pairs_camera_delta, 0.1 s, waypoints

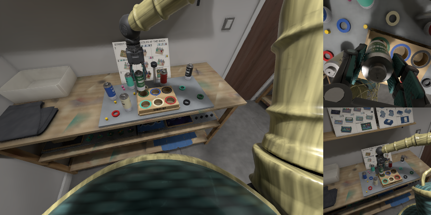R -131 -186 627, 0 64 77, 98 -16 14, 50. Camera 1377, 0 -65 -76

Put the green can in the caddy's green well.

position x=+5 y=+9 z=+10 rotation rx=-0.1 ry=+0.0 rz=-0.5 grip=-10
